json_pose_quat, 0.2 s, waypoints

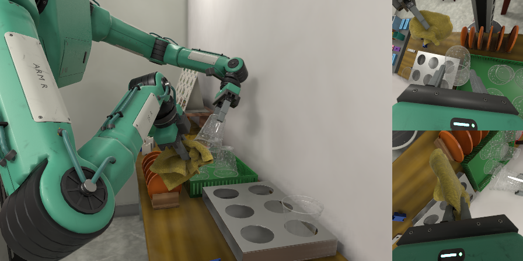R 405 -38 204, 41 40 -82, 23 82 52, 13. L 525 182 241, -41 -50 -76, -23 86 -45, 58. Base. Camera 347 -817 452, 11 97 -23, 99 -11 0
{"right": {"position": [0.405, -0.038, 0.204], "rotation": [0.174, 0.167, 0.939, 0.245], "gripper": 0.013}, "left": {"position": [0.525, 0.182, 0.241], "rotation": [0.235, 0.056, -0.936, 0.255], "gripper": 0.058}, "base": [0.000, 0.000, 0.000]}

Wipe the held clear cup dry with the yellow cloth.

{"right": {"position": [0.398, -0.015, 0.235], "rotation": [0.227, 0.209, 0.877, 0.368], "gripper": 0.008}, "left": {"position": [0.501, 0.179, 0.246], "rotation": [0.328, 0.071, -0.872, 0.355], "gripper": 0.056}}
